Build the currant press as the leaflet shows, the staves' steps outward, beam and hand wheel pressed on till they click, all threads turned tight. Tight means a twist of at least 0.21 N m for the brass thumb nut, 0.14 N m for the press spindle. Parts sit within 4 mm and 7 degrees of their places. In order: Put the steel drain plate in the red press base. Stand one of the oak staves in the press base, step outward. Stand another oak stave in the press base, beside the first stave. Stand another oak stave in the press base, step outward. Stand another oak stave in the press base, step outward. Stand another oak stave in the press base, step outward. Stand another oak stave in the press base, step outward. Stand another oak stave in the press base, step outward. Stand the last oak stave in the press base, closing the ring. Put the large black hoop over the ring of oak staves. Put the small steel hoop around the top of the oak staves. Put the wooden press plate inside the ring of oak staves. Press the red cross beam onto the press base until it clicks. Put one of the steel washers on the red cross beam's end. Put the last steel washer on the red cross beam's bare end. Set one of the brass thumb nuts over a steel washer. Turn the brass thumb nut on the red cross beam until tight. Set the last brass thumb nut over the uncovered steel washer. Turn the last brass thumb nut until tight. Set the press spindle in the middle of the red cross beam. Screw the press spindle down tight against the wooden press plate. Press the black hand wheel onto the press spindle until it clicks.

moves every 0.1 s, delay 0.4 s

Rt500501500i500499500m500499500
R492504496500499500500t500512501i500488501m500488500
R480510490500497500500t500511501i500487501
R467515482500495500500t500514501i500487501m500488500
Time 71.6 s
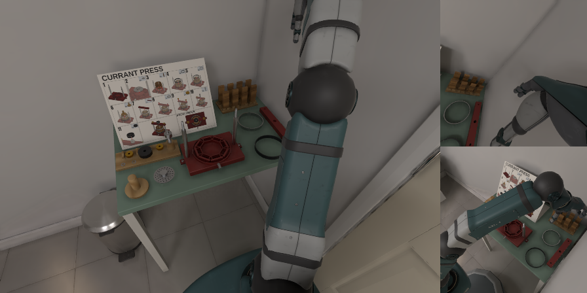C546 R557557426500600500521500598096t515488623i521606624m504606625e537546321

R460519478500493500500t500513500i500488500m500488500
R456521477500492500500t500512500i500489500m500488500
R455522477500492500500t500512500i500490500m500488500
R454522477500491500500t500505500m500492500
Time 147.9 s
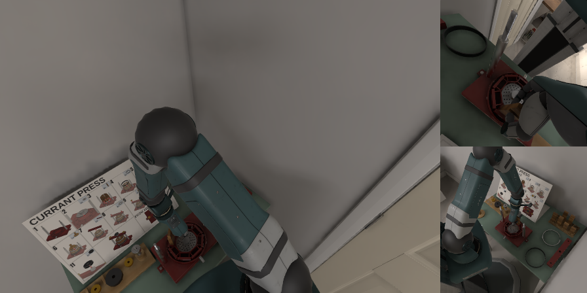C546 R458698333479594527567534433010t517525607i519555608m506545567e476559312

Rt501506499m500500504
hold
hold
hold
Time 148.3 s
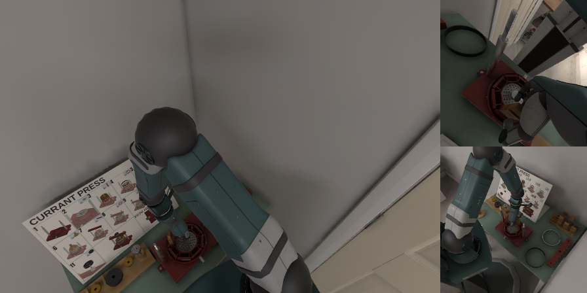C546 R458698333479594527566534433028t515514608i517572607m506543570e476559312

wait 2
R500492500
R500483500
R500470500
R501462502501503500500
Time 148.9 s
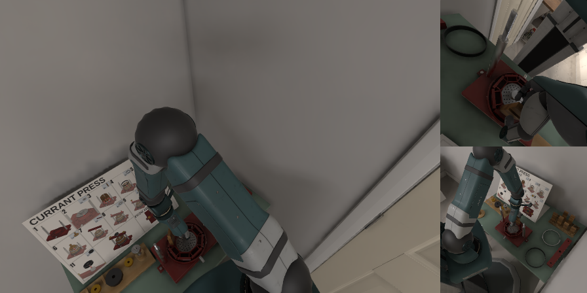C546 R458698333479594527566534433023t516520607i517573607m506543574e476559312

R501463514504515500500
R501472528507528499500t500503500i500497500
R500485537509536499500t500500499i500498500
R500494540510540500500t500502500i500497500
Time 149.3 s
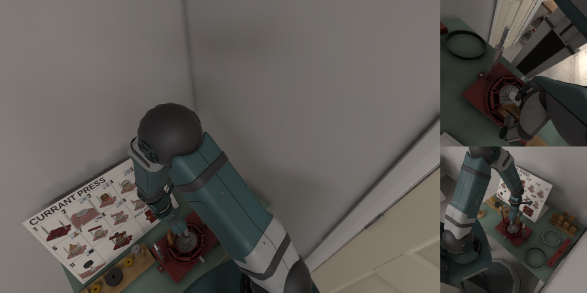C546 R458692333479594527566534433023t516520607i517573607m506543574e480555309

R500499540510541500500
R500501540510541500500t501502500i500499500
R499502541509542501500i500498500
R499502542509542501500t500499500i500500501
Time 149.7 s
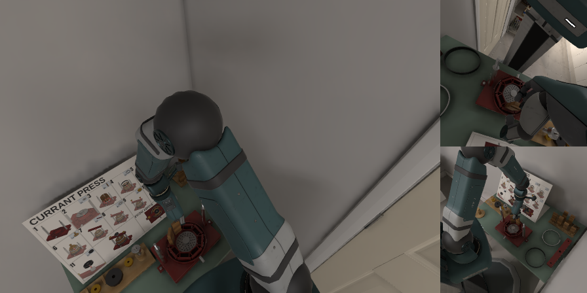C546 R458679344492591541541540418021t516522606i517572607m506543574e487550309

R500502542508541502500t500500501i500501500
R500502542508541502500t500500501i500501500
R499501542508542503500t500501500
R499501542507542503500
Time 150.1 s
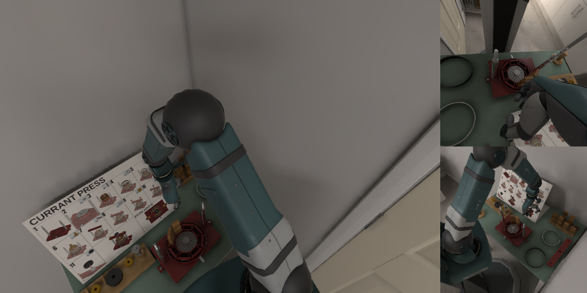C546 R460679361521584550489552415018t517523606i517570607m506543574e488554317

R500502543507542504500
R500502544506541505500
R500502544506541505500
R500501544506542506500
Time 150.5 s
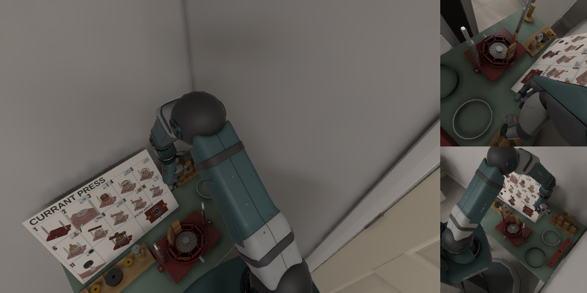C546 R461680379546580538444560443019t517523607i517571608m506543574e489561325

R500501545505542507500
R501502545505541507500
R501503545505540508500
R500504543505538508500
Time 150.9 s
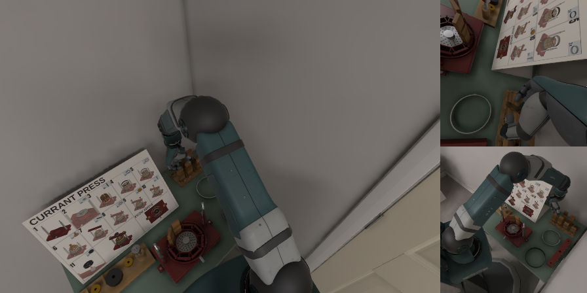C546 R461681396557581513419558491018t517524607i517571608m506543574e490569334

R501508533503530507500
R501513521502519505500
R500513510502509503500
R499510503
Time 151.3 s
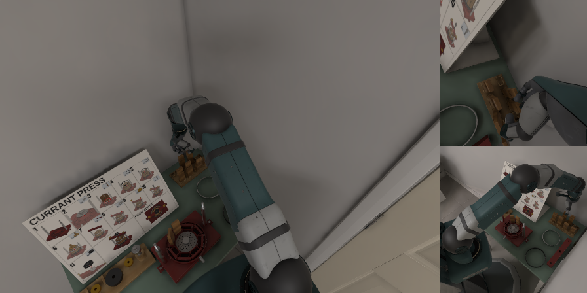C546 R461682414548586485425549544018t517524607i517571608m506543574e493579342

hold
hold
hold
hold
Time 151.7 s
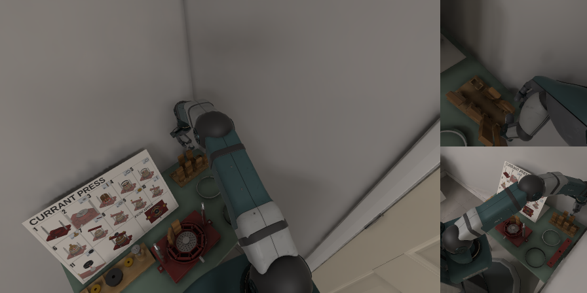C546 R461686423535590474439543567018t517524607i517571608m506543574e494588347

hold
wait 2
R500511501
R500522502
R500528502
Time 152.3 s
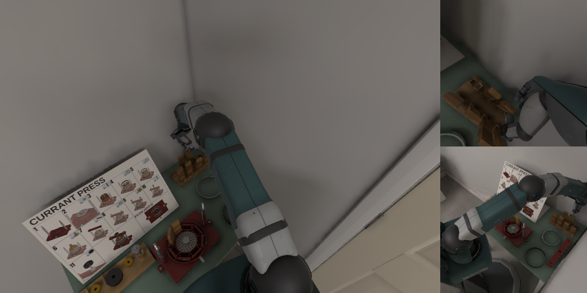C546 R460687424535590475439542567018t517524607i517571608m506543574e494588347

R500528501
R500524500
R500518500
R500509500
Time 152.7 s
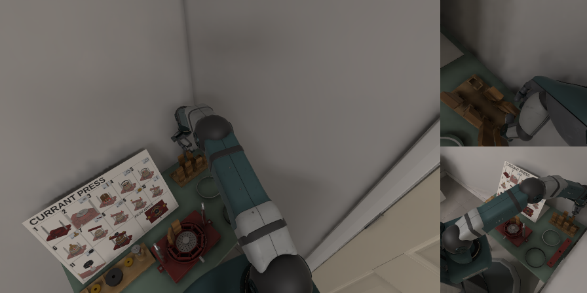C546 R460693424535590475439542567018t517524607i517571608m506543574e494591348

hold
R500500500
Rt501505500i501495500
hold
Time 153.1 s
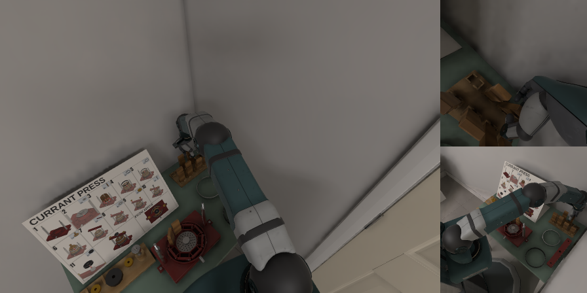C546 R460702424535590475439542567018t517524607i517571608m506543574e493598350

Ri500495500
Rt499498500i500495500
Ri500495500
Ri501495500
Ri501495500
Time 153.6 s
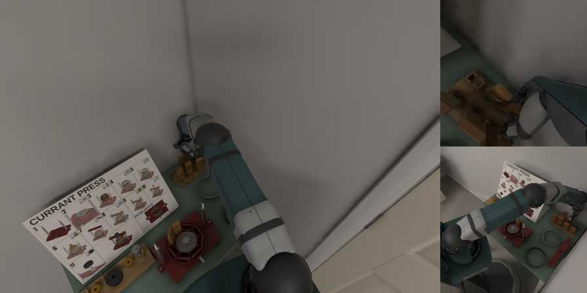C546 R460703424535590475439542567014t517526607i518567608m506543574e493599350

Rt500499500i500495500
Ri500495500
Ri500495500
Ri501495500
